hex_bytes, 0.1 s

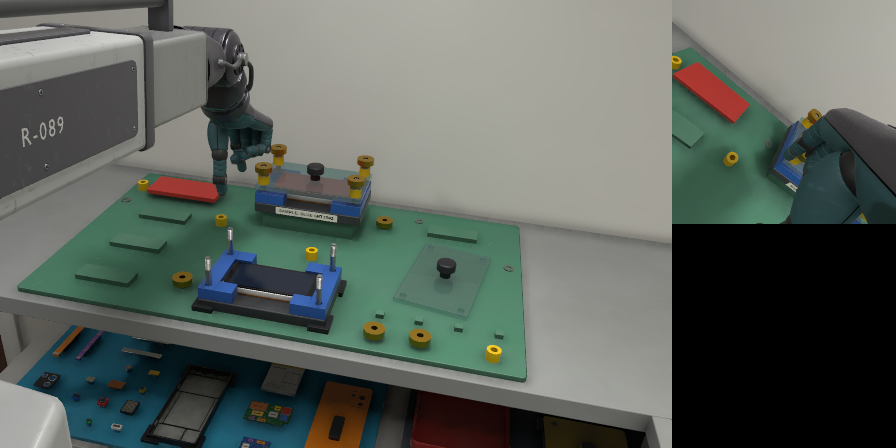R -130 411 905, 1 100 -1, 22 1 98, 42, tips 15 6 122, 15 89 122, 7 36 86, -9 32 77, -18 31 68. Base. Camera 536, 3 47 88, 100 -5 0

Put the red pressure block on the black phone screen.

8DD9098628008008008D3800800800800800800800800800800800800800800800800800800
